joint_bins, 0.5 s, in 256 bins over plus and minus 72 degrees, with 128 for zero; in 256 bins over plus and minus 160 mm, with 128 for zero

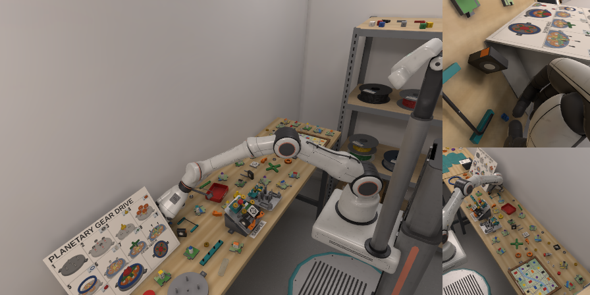R joints -28 55 63 40 36 -121, 767 474 18, 48 4 -88, -7 100 0, 0, tips 24 52 155, 26 79 156, 9 62 95, -14 57 85, -31 58 76. Torso joints 504. Base. Camera -60 1024 1004, 54 -65 -54, -80 -60 -8

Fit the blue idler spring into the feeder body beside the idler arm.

124 121 134 86 114 215 15 129 125 128 128 133 128 127 127 133 128 128 133 128 128 131 128 128 128 128
